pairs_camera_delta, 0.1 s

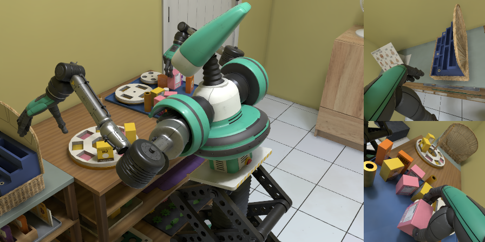R -38 -243 2051, -2 86 52, -58 41 -70, 56, tips 15 11 125, 24 82 125, 7 83 125, -10 41 59, -21 40 54. L -410 26 1230, -1 86 51, 100 2 -1, 96, tips 15 12 123, 21 -106 124, 4 -106 125, -13 -107 122, -28 -104 102. Base. Camera 1753, 2 -86 -52

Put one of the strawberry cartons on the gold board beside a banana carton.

R: position x=-16 y=-20 z=-43 rotation rx=-0.1 ry=+5.9 rz=+2.7 grip=-15 thumb thumb_x=+1 thumb_y=+18 thumb_z=-2 index index_x=-1 index_y=-9 index_z=-1 middle middle_x=+0 middle_y=-9 middle_z=-1 ring ring_x=+0 ring_y=+1 ring_z=-2 little little_x=+0 little_y=+0 little_z=-1 | L: position x=+0 y=+1 z=+0 | base forward=+0 left=+0 turn_left=+0.0
